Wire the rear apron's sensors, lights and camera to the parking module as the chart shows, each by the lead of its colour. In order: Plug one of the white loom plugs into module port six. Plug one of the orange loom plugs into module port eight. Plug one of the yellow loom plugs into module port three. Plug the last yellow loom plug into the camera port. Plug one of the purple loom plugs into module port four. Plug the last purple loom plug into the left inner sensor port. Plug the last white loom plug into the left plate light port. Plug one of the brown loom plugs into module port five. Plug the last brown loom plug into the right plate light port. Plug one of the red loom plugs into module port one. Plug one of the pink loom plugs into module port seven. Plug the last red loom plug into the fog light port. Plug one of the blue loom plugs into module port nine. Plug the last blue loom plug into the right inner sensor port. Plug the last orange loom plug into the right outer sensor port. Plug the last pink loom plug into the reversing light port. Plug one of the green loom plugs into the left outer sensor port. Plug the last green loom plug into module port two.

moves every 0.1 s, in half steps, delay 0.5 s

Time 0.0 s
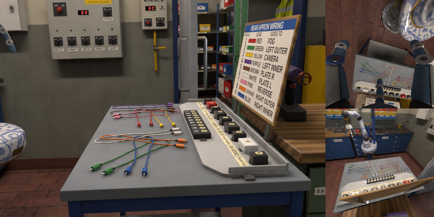C513 R377506459501600500518500598142t500418647i571541647m429541647e304459493

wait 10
R500496500t500506500i495497500m505497500
R500494500t500512500i490494500m510494500
Rt500511500i490494500m510494500
Rt500509499i491495499m509495499
Rt500506500i491495500m509495500
Rt500505500i490495500m510495500
Rt500506500i490494500m510494500
Rt500507500i490494500m510494500
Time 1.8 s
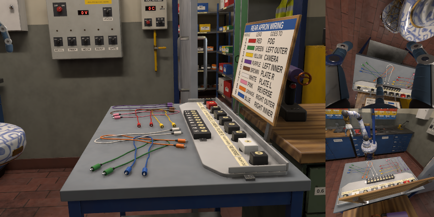C513 R377505459501600500518500598126t500429647i561535647m439535647e305459493

Rt500508500i490494500m510494500
Rt500508500i490494498m510494498
Rt500508500i490494494m510494494 B503500502
Rt500508500i490494490m510494490 B511501507
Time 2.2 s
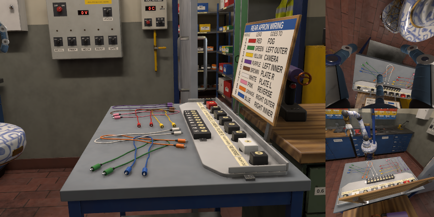C513 R377505459501600500518500598103t500437647i550529647m450529647e305459493

Rt500508500i489494488m511494488 B520502513
Rt500511495i490494492m510494492 B528503518
Rt500512491i491495496m509495496 B534503523
Rt500511488i492495499m508495499 B540504526
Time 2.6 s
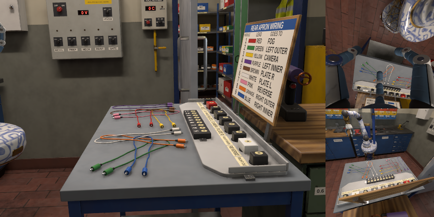C513 R377505459501600500518500598076t500447647i537521644m463521644e305459493

Rt500512490i495497499m505497499 B544504528
Rt500509495i496497500m504497500 B546504530
Rt500507498 B546504531
Rt500505500i498499500m502499500 B545505530
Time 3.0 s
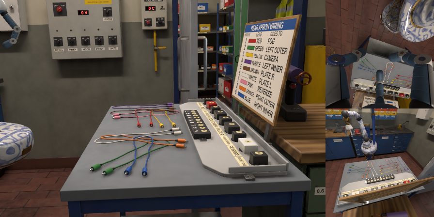C513 R391505462501600500513500599047t500461642i524514633m476514633e317459492

Rt500505500 B542505527
Rt500503500 B537504523
Rt500504499i496498498m504498498 B531502520
Rt500501500i499500500m501500500 B523502515
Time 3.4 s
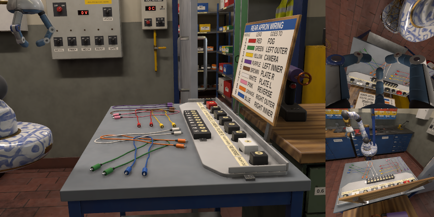C513 R415505468501600500504500600030t500473633i519510633m482510633e339459491

Rt500502500m499500500 B514501510
Ri502501501 B506501504
hold
hold
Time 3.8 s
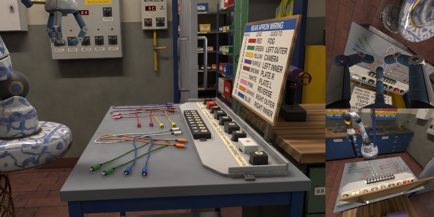C513 R435505475501600500497500600024t500478633i517510632m483510632e357459493

hold
hold
R503500502
R514500512497500498500e507494514
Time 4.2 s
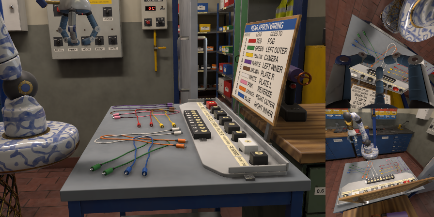C513 R440505477501600500495500600024t500480633i517510633m483510632e361459493

R535506531492500494500e518488537
R560518551487498494500e535484558
R584538565485498494500e558482571
R600566573486498495500e577486575
R606598572494498498500e594496564
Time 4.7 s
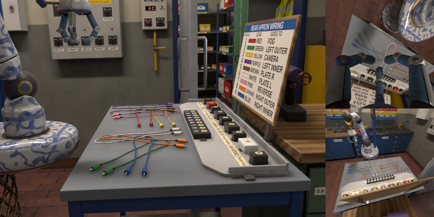C513 R441505478501600499495501600024t500480633i517510633m482510632e362459494

R600626566502498501500e607506546
R587642557508500503500e607514527
R567640548513502502500e596520505
R546622539516504501500e579522491
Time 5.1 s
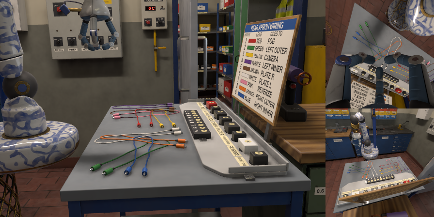C513 R458513491505599488494512599024t500480633i517510633m482510633e374455509

R528588526514504500500e555518487
R513548516510502500500
R504518508
hold
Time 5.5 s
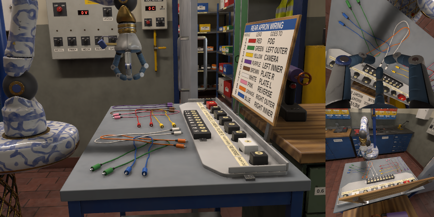C513 R477542503502600492493508599024t500480633i517510633m482510633e398458516

hold
R503496499
R520482509
R543472522
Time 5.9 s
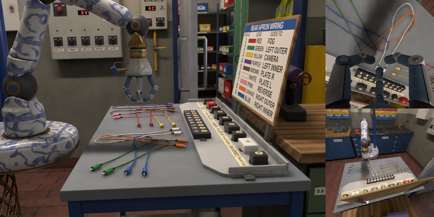C513 R481555508500600500495500600024t500480633i517510633m482510633e406461514

R575498536500496500500
R598534545500492500500
R605558548500490500500
R598566548500488500500
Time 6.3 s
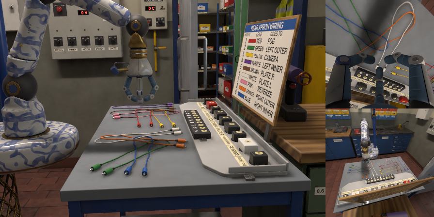C513 R482553508501600500495500600024t500480633i517510633m482510633e406461514

R578572539501490498500
R556574528501494498500
R532564517
R514552507
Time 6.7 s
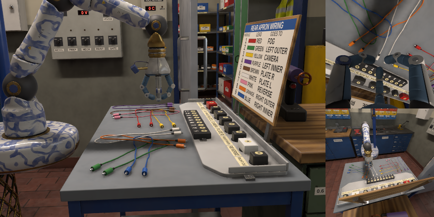C513 R501558517500600499490500600024t500480633i517510633m482510633e424470517

R504530501
hold
hold
R500498500
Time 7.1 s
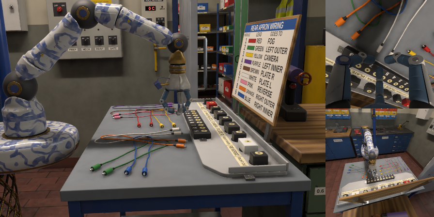C513 R514573524499600500485500599024t500480633i517510633m482510633e438483519

R498500499501502498500
R492506497500516500500
R485512494500534500500
R482516495500554500500
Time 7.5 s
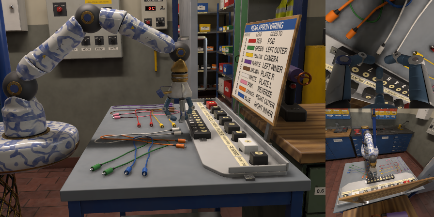C513 R515577524500600500485500599024t500480633i517510633m482510633e439484519

R481516492500568500500
R483516493500576500500
R485516494500580500500
R486516495499578502500
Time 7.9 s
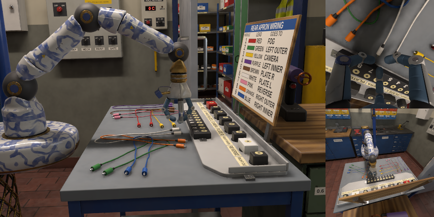C513 R513578524500600500498500600024t500480633i517510633m482510633e438483520

R486516495499568502500
R486520495500554500500
R488524497500538500500
R491528496500520500500
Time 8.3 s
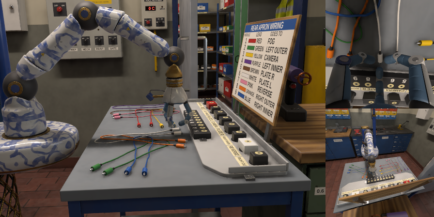C513 R510582522501600501551499586024t500480633i517510633m482510633e437482523

R494528498
R497516498
hold
hold
